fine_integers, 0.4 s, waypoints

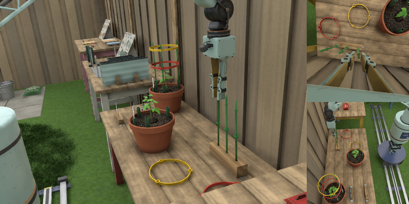R 113 -908 309, 0 0 -100, 100 -1 0, 26. Base. Camera -845 -318 699, 90 -28 -35, -32 -94 -8
11338,-90809,30933,-22324,-22084,-5,2570,0,0,0

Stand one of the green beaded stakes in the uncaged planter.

11338,-90814,30933,-22324,-22084,-6,0,2,-1,3
